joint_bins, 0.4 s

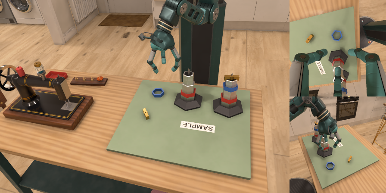R joints 41 1 123 -12 -85 -163, 325 -239 170, 0 1 -100, -49 87 1, 63, tips 0 -40 152, 35 20 152, -34 20 152. Torso joints 795. Base. Camera 1161 -284 713, -77 -5 -64, 3 99 -11

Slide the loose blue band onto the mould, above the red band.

146 125 67 120 187 150 110 128 128 128 128 128 128 128 128 128 128 128 128 128
